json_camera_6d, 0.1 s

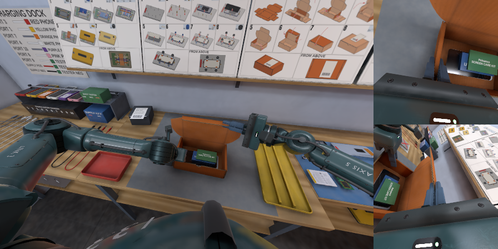R 147 -2 465, -80 -26 54, 8 -94 -33, 2. L -45 132 561, 14 26 96, 97 15 -18, 9. Base. Camera 508, 0 -76 -65
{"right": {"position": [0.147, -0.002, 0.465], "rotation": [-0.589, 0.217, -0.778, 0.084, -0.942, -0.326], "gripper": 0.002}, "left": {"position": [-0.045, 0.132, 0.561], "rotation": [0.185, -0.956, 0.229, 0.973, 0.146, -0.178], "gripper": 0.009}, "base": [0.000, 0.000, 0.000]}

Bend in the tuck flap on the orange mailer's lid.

{"right": {"position": [0.146, 0.004, 0.468], "rotation": [-0.606, 0.500, -0.619, 0.009, -0.774, -0.634], "gripper": 0.000}, "left": {"position": [-0.045, 0.134, 0.561], "rotation": [0.191, -0.953, 0.235, 0.972, 0.151, -0.180], "gripper": 0.000}, "base": [0.000, 0.000, 0.000]}
